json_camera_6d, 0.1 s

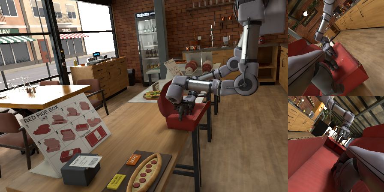R 305 121 1396, -14 98 -13, -52 -19 -83, 0, tips 21 44 80, 21 51 126, 5 43 74, -11 40 66, -27 37 59. L 222 116 1193, 7 88 47, -44 45 -78, 47, tips 15 -15 124, 23 -75 126, 5 -78 126, -11 -40 66, -27 -38 60. Base. Camera 1339, -11 -96 -27
{"right": {"position": [0.305, 0.121, 1.396], "rotation": [0.840, 0.050, -0.540, -0.523, -0.189, -0.831], "gripper": 0.000, "thumb": [0.021, 0.044, 0.080], "index": [0.021, 0.051, 0.126], "middle": [0.005, 0.043, 0.074], "ring": [-0.011, 0.040, 0.066], "little": [-0.027, 0.037, 0.059]}, "left": {"position": [0.222, 0.116, 1.193], "rotation": [0.898, 0.156, -0.412, -0.435, 0.453, -0.778], "gripper": 0.047, "thumb": [0.015, -0.015, 0.124], "index": [0.023, -0.075, 0.126], "middle": [0.005, -0.078, 0.126], "ring": [-0.011, -0.040, 0.066], "little": [-0.027, -0.038, 0.060]}, "base": [0.000, 0.000, 0.000]}

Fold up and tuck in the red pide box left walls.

{"right": {"position": [0.312, 0.134, 1.400], "rotation": [0.840, 0.050, -0.540, -0.524, -0.183, -0.832], "gripper": 0.000, "thumb": [0.021, 0.044, 0.080], "index": [0.021, 0.050, 0.125], "middle": [0.005, 0.044, 0.074], "ring": [-0.011, 0.040, 0.066], "little": [-0.027, 0.037, 0.059]}, "left": {"position": [0.220, 0.110, 1.192], "rotation": [0.905, 0.148, -0.400, -0.418, 0.496, -0.761], "gripper": 0.048, "thumb": [0.015, -0.015, 0.124], "index": [0.023, -0.076, 0.125], "middle": [0.005, -0.078, 0.126], "ring": [-0.011, -0.041, 0.066], "little": [-0.027, -0.038, 0.060]}, "base": [0.000, 0.000, 0.000]}
